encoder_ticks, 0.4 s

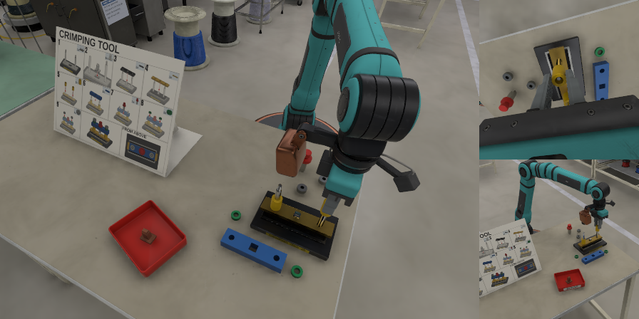R joints -20 12 83 0 85 107, 735 243 129, 0 0 -100, 100 4 0, 23. Base. Camera 1091 219 564, -61 -31 -73, -48 88 3
1823,2179,2991,2047,3020,3270,23,0,0,2048

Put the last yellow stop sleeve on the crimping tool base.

1823,2181,3046,2047,2962,3271,0,0,0,2048
